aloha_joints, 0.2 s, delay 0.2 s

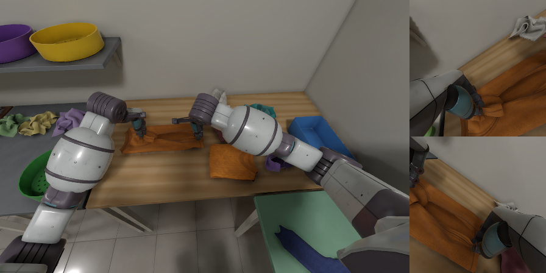R joints 62 35 -51 115 25 -94 61, 667 -104 37, -11 1 -99, 98 -14 -11, 0, tips 21 47 154, 30 63 155, 6 60 153. L joints 54 26 -28 107 25 -90 25, 733 150 52, -9 2 -100, -99 14 10, 0, tips 20 -51 154, 32 -65 155, 3 -62 155. Torso joints 464. Base. Head -14 51. Camera 198 -19 618, 61 -15 -78, -24 -97 0
[0.948, 0.459, -0.497, 1.863, 0.440, -1.567, 0.442, 0.00, 0.020, -0.051, 0.154, 0.032, -0.065, 0.155, 0.003, -0.062, 0.155, 1.084, 0.612, -0.886, 2.008, 0.431, -1.643, 1.073, 0.00, 0.021, 0.047, 0.154, 0.030, 0.063, 0.155, 0.006, 0.060, 0.153, 0.464, 0.000, 0.000, 0.000, -0.247, 0.894]

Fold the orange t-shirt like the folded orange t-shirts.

[0.944, 0.457, -0.506, 1.840, 0.432, -1.536, 0.440, 0.00, 0.025, -0.089, 0.136, 0.028, -0.039, 0.143, 0.007, -0.050, 0.148, 1.083, 0.613, -0.894, 1.992, 0.426, -1.623, 1.073, 0.00, 0.026, 0.085, 0.137, 0.028, 0.037, 0.143, 0.007, 0.051, 0.148, 0.465, 0.000, 0.000, 0.000, -0.247, 0.894]
